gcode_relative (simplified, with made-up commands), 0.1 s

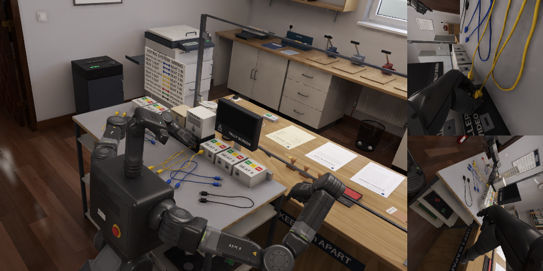R 504 -397 1074, 34 0 -94, 0 100 0, 72, tips 15 -12 123, 15 106 124, 6 44 74, -10 40 66, -22 39 59. L 661 376 907, 70 -2 -71, 6 100 3, 2, tips 18 -35 123, 16 -59 126, 7 -45 63, -10 -43 57, -22 -41 51. Base. Camera -538 -845 1941, 63 60 -49, 72 -69 9

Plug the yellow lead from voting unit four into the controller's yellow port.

T1 G91 G1 X-0.2 Y0.6 Z0.3 A0.0 B0.0 C0.0 S71.7
T2 G91 G1 X0.0 Y-0.3 Z-0.5 A0.0 B0.0 C0.0 S0.0
